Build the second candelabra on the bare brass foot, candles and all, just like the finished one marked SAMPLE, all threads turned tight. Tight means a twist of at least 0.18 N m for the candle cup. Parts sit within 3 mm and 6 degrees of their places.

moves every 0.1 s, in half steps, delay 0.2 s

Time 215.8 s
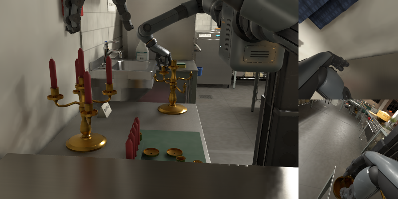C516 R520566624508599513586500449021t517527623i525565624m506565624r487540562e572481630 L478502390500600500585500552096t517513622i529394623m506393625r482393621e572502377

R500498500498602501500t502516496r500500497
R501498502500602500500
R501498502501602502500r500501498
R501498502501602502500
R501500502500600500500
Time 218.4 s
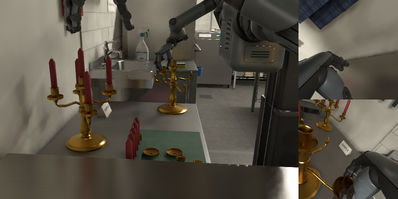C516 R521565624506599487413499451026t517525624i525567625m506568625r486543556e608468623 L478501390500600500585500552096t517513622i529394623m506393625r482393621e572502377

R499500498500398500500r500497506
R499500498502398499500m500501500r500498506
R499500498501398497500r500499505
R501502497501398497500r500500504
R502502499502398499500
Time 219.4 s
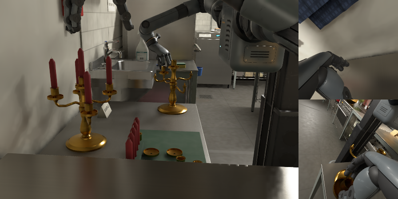C516 R521565624508599511581500442034t516521624i526572625m506572625r487540566e573481630 L478502390500600500585500552096t517513622i529394623m506393625r482393621e572502377

R500502500502426499500
R502500499503446501500
R502500499503470501500
hold
R500502500500500500500
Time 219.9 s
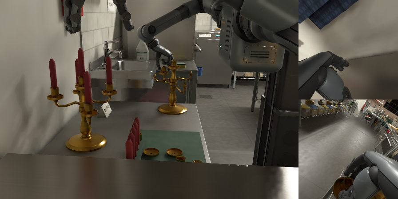C516 R521565625500599515600500498034t516521624i526572625m506572625r487540566e573481630 L478501390500600500585500552096t517513622i529394623m506393625r482393621e572502377

hold
hold
hold
R499498498t500506500i500495500m500495500
hold
Rt500505500i500495500m500495500
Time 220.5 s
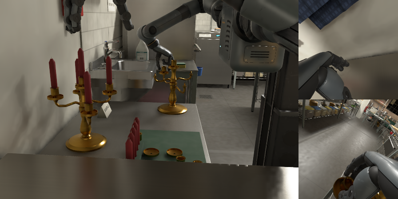C516 R521566624500599515600500498032t517522624i526571625m506571625r487540566e573481630 L478501390500600500585500552096t517513622i529394623m506393625r482393621e572502377

Rt501500500i500495500m500495500
Rt500501500i500497500m500497500
R502500499500504500500t501506499m500498499r500500499
R500500500500524500500t501513497i500497499m500496498r500500497
R498502501500548500500t501517495i500495498m500494497
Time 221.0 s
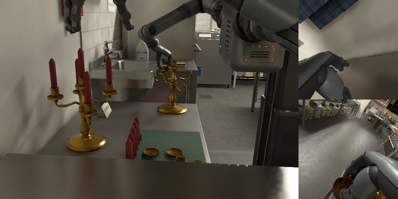C516 R521566624500599515600500496024t517525624i525565625m506565625r487540566e573481630 L478501390500600500585500552096t517513622i529394623m506393625r482393621e572502377

R498500501500572500500i500495498r500500497
R500500500500588500500t502516496i499493498m500493498r500500497
R500500500500596500500r500500497
R500500500498602501500r500500497
R500500500499602503500r500500497
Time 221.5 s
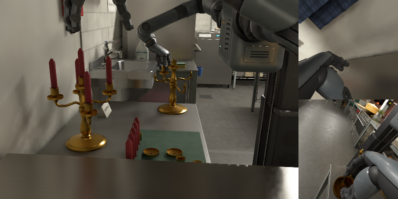C516 R520566624510599512575500434020t516528623i525564624m506565624r487540561e573481630 L478501390500600500585500552096t517513622i529394623m506393625r482393621e572502377

R500500500501600502500
R501500502500600500500
R501500502498602501500t503516496r500501499
R501500502498602501500
R501500502500602500500
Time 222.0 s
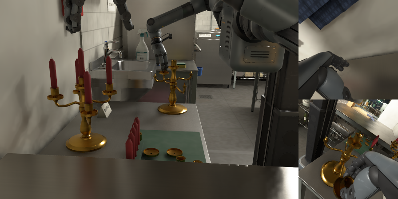C516 R520566624515599498488500401020t516528623i525564624m506565624r487540558e586477630 L478501390500600500585500552096t517513622i529394623m506393625r482393621e572502377

R503500501500602500500r500501499e580474478
R502500499501600502500
R502500499501596502500
R502500499501590502500
R500500500501572502500
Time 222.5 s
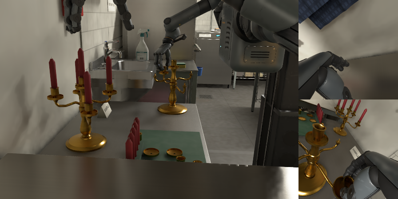C516 R521566624508599486412500452020t516528623i525565624m506565624r487542557e606469624 L478501390500600500585500552096t517513622i529394623m506393625r482393621e572502377

R500500500500552500500
R500500500500528500500
hold
hold
hold
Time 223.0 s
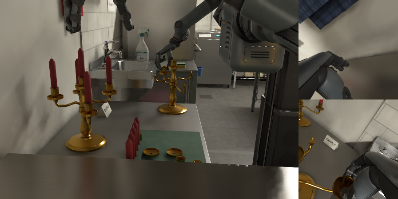C516 R521566624501599485400500491020t516528623i525565624m506565625r487542557e610462619 L478501390500600500585500552096t517513622i529394623m506393625r482393621e572502377

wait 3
R499502498
hold
hold
Rt502512497i500494498m500494498r500501500
R500502500500496500500t501504499i500498499m500498499
R500502500500476500500t500499500i500501500m500501500r500499500
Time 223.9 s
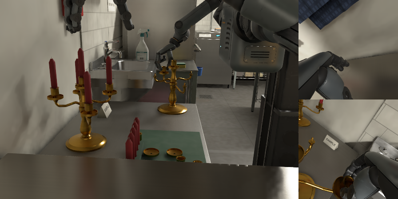C516 R520566624501599485400500491020t516528623i525565624m506565625r487542557e609462619 L478501390500600500585500552096t517513622i529394623m506393625r482393621e572502377

R500502500500452500500t500499500i500501500r500499500
R497502499499428498500t500498500i500502500m500502500
R498500501499412498500t500498500i500502500m500502500
R498500501500402500500t500495500i500505500m500506500r500500502
R497500499500398500500m500505500r500499505
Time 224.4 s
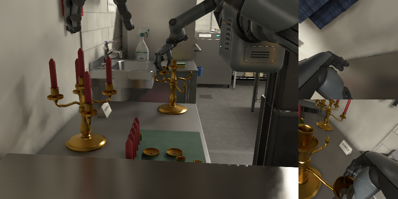C516 R521566624508599488417500444026t517525624i525567624m506568625r487542557e605470625 L478501390500600500585500552096t517513622i529394623m506393625r482393621e572502377

R499498498499398498500t500497500m500503500r500499505
R499498498499398498500i500502500r500499506
R500500500502398499500r500500505
R500500500502398499500
R500500500502398499500r500500502
